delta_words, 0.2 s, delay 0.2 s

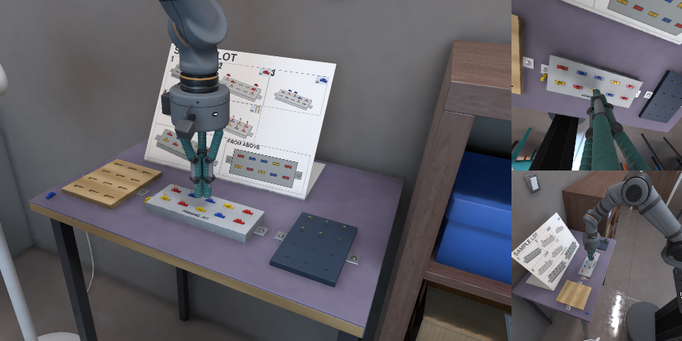R -85 379 635, 0 100 0, 82 0 57, 2. Base. Camera 441, 2 46 89, 100 -4 0

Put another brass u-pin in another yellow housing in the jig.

R left 4 down 12 near 5 close 2
